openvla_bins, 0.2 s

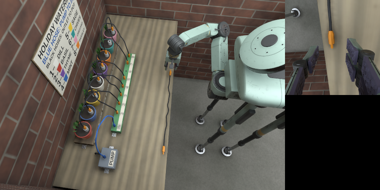R 182 -179 1260, 3 37 93, -98 -18 11, 46. Base. Camera 1131, 0 -45 -89

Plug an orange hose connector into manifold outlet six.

129 130 133 138 124 117 98 128 128 128
